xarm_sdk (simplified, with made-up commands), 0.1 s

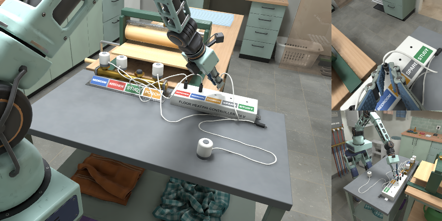R 745 -107 108, 63 -26 -73, -38 -92 0, 13. Base. Camera -116 -367 538, 74 39 -55, 51 -86 8
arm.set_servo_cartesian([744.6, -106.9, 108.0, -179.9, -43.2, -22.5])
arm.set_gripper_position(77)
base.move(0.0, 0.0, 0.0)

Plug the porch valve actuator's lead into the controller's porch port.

arm.set_servo_cartesian([745.5, -104.3, 99.0, -179.9, -43.2, -22.5])
arm.set_gripper_position(0)
